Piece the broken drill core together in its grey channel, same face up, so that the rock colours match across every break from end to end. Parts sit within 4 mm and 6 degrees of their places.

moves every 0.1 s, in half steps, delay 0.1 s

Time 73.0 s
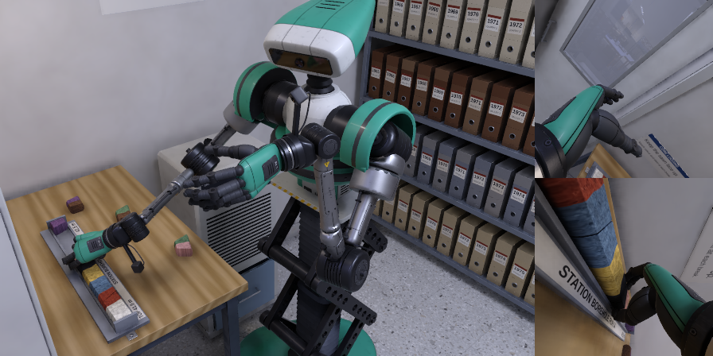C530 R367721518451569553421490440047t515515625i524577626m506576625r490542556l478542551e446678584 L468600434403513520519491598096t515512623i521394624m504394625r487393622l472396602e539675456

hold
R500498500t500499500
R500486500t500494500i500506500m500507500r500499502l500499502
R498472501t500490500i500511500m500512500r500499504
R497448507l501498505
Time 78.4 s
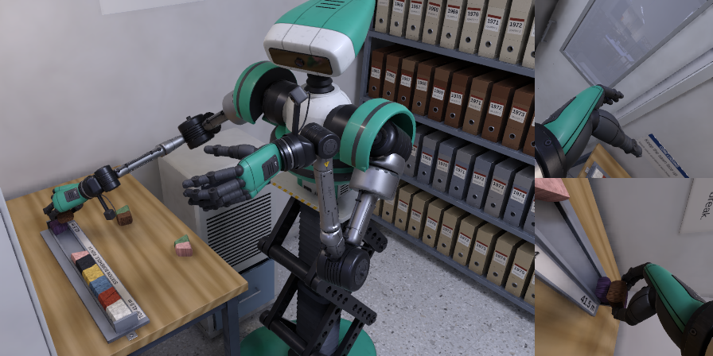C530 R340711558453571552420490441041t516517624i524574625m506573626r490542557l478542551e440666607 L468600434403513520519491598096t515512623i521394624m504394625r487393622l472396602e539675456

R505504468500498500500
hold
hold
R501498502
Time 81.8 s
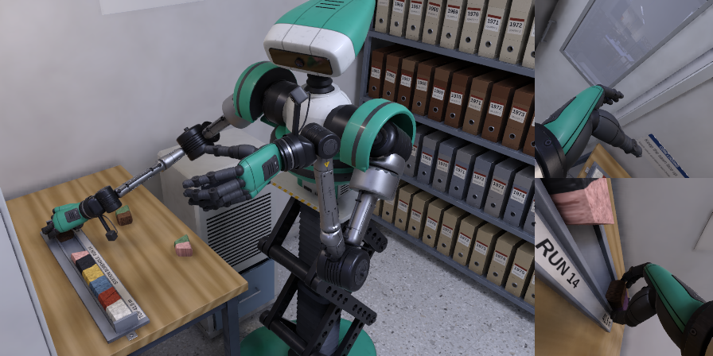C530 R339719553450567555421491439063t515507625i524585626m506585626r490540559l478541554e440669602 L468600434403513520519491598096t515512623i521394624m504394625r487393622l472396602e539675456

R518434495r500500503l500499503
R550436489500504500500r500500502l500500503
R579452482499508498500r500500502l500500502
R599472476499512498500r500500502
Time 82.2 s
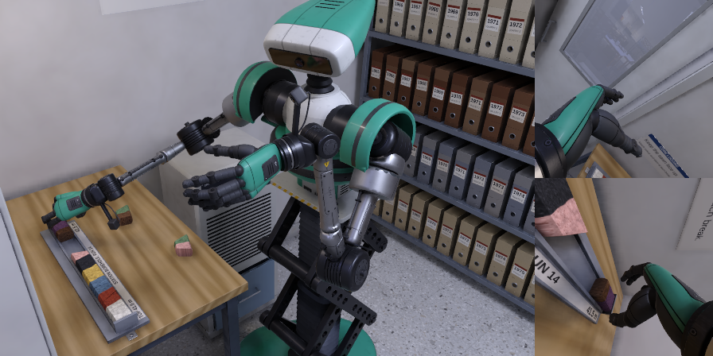C530 R346709552451567555420491440069t515505624i524588625m506589626r490541563l478540557e440667606 L468600434403513520519491598096t515512623i521394624m504394625r487393622l472396602e539675456

R605488475499512498500r500500502e516512514
R610500474499512498500r500500502l500500501
R608506475499512498500
R607508474499512498500
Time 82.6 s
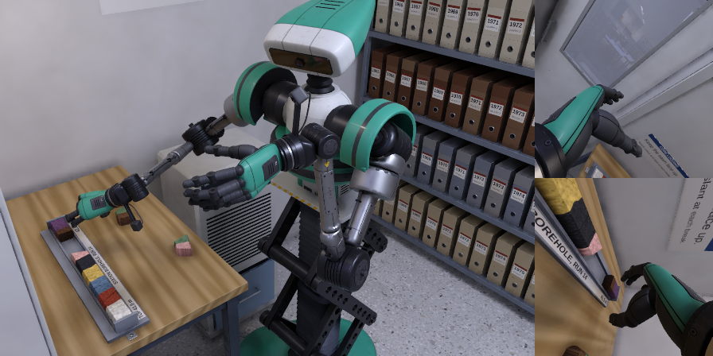C530 R369706546456569558415491447069t515505624i524588625m506589626r490541565l478540559e445671609 L468600434403513520519491598096t515512623i521394624m504394625r487393622l472396602e539675456

R607510474500512500500l501499501
R609512473500512500500
R608514475499512498500
R608516475499512498500
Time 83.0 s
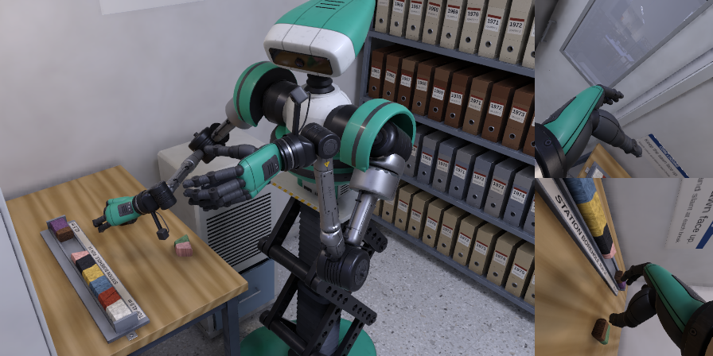C530 R390708541461569561412490454069t515505624i524588625m506589626r490541566l479539560e450677606 L468600434403513520519491598096t515512623i521394624m504394625r487393622l472396602e539675456

R608518475499512498500
R607518474499512498500e529532464
R604516473499512498500e542538461
R604518473499512498500e570550457
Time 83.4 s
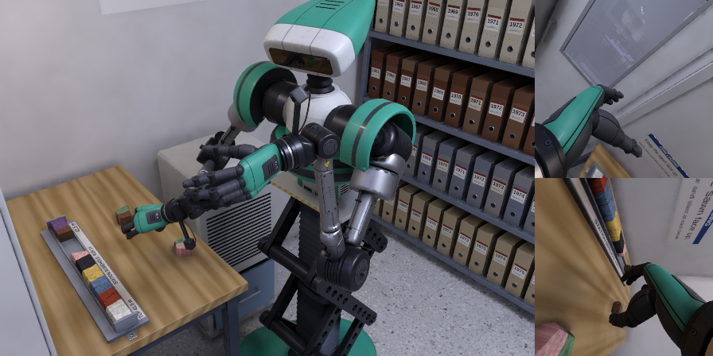C530 R412712536466570563408490461069t515505624i524588625m506589626r490541566l479539560e457684600 L468600434403513520519491598096t515512623i521394624m504394625r487393622l472396602e539675456

R604520476499512498500e596556457
R594516480500512500500e598546460
R582514483500510500500e591534467
R561512487e576524474
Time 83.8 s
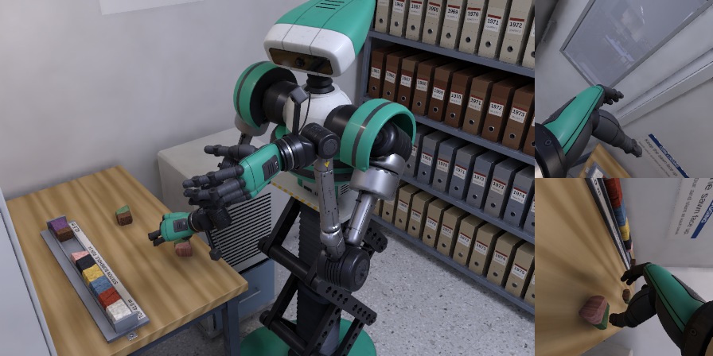C530 R431715531471571564406490468069t515505624i524588625m506589626r490541566l479539560e475693592 L468600434403513520519491598096t515512623i521394624m504394625r487393622l472396602e539675456

R541510490500504500500e560516483
R520504494e533508488
hold
hold
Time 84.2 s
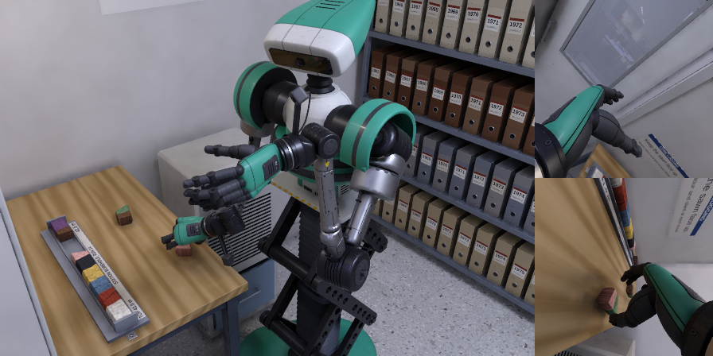C530 R437716530472571565405490469069t515505624i524588625m506589626r490541566l479539560e483695590 L468600434403513520519491598096t515512623i521394624m504394625r487393622l472396602e539675456

hold
R495508508e515502509
R492516517498500501500t500503500i500498500m500497500e527502516
R489524524t500504500m500498499e525500524
R490526525t500510500i499495500m500495499r500500498l500500498
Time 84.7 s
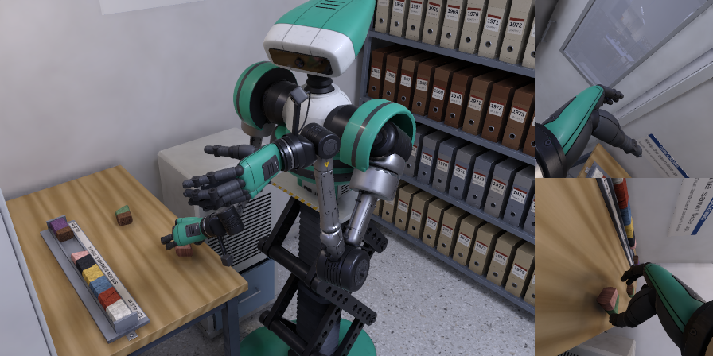C530 R436718532472571564405490470066t516506624i524587625m506588626r490541566l479539560e487695592 L468600434403513520519491598096t515512623i521394624m504394625r487393622l472396602e539675456

R491526523t499503500i500496500m500496500r500499500l500500499
R495524518t499507500i500491500m500491500r500500501l500500501e516500518
R497518509t500510500i500488500m500488500l500500501e522500508
R499512506501500502500i500488500m500488500e523502502
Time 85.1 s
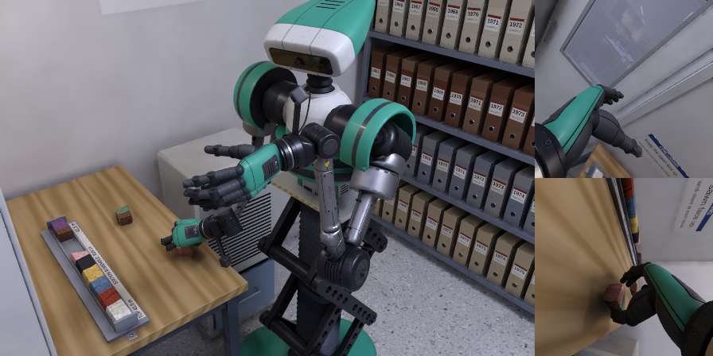C530 R434724536472571564405490469052t515513625i524580625m506580625r490540566l479539560e490695596 L468600434403513520519491598096t515512623i521394624m504394625r487393622l472396602e539675456

Rt500506500i500488500m500488500e512500500
Rt501504499i500498499m500499499
Rt502513498i499495499m500496498r500500497l500500498
Rt503523495i498491498m500493497l501500497
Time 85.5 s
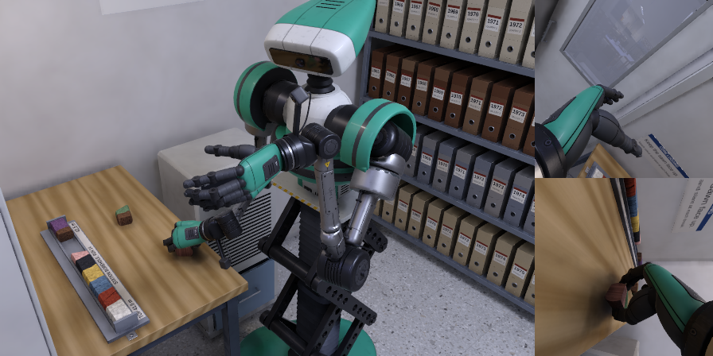C530 R434724536471570565405489469043t514515625i524574626m506574625r490540566l479539560e491695595 L468600434403513520519491598096t515512623i521394624m504394625r487393622l472396602e539675456

Rt503524495i499489498m500491497r500500497
R500494500t503525494i499487497m500489497r500500497l501501497
R500482500t503524495i499486497r500500497
R497462499r500500497l500500498
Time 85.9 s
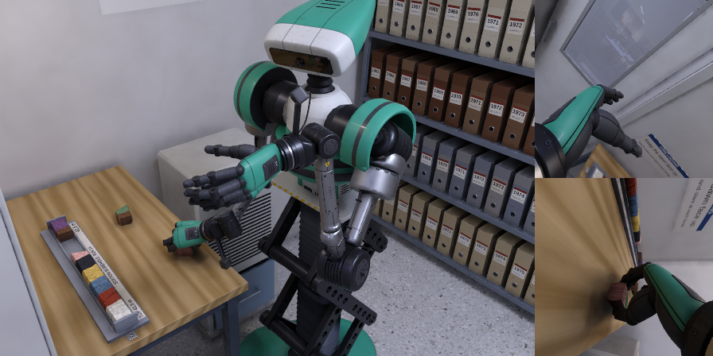C530 R434724536471571565405489469041t515518624i524574626m507573625r490540562l479540556e491695596 L468600434403513520519491598096t515512623i521394624m504394625r487393622l472396602e539675456

R493438500500498500500m499489497r500500497l500500498
R470432498500496500500
R437440495500492500500r500501497l500501498
R410458494500488500500e460498486
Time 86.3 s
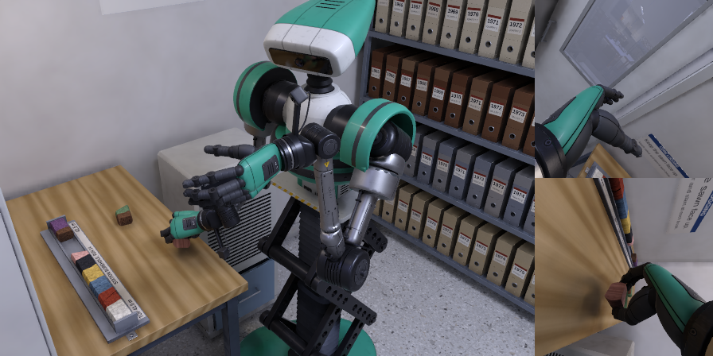C530 R430713536470571564406489468041t515517624i524574626m506573625r491540559l479540553e487695594 L468600434403513520519491598096t515512623i521394624m504394625r487393622l472396602e539675456

R397474492500486500500e470498483
R393488493500486500500m500490497r499501499l500501499e470498483
R394492490500486500500
R395498492500486500500
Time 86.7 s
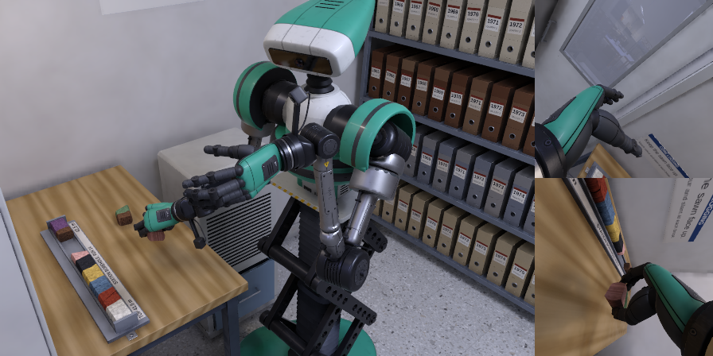C530 R409708535465571561409490460041t516517624i524574626m506573625r490542557l478541552e480695591 L468600434403513520519491598096t515512623i521394624m504394625r487393622l472396602e539675456

R392500491498486501500r500501499l500501499
R392504491498486501500
R392504491498484501500
R392506491500484500500
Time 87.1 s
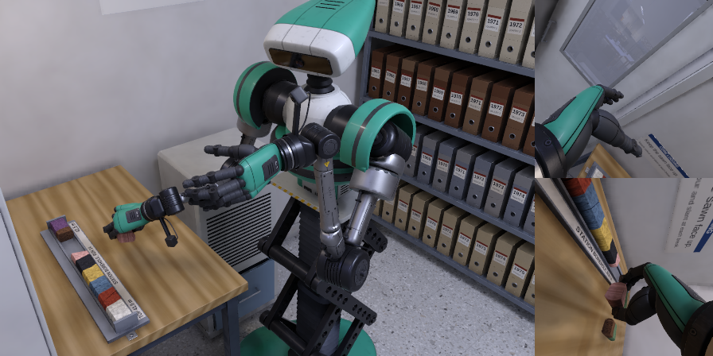C530 R388709533460571558413490452041t516517624i524574626m506573625r490542556l478542551e470692588 L468600434403513520519491598096t515512623i521394624m504394625r487393622l472396602e539675456

R392508491500484500500
R399510491498486501500
R410510494498488501500
R427506495498490501500
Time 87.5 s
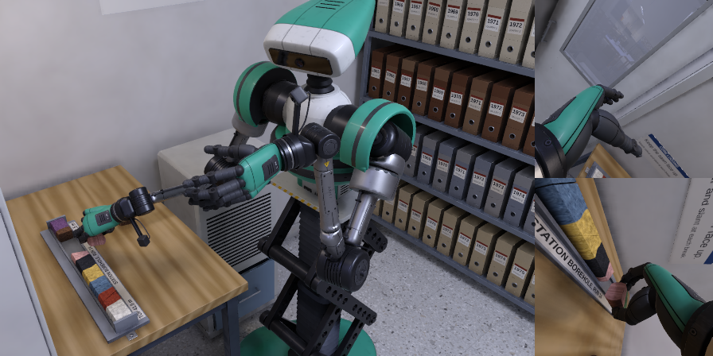C530 R367710531455571554418490443041t516517624i524574626m506573625r490543556l478542551e460687585 L468600434403513520519491598096t515512623i521394624m504394625r487393622l472396602e539675456

R447504496498492501500
R469504496
R486502500t500525494r500501500
hold
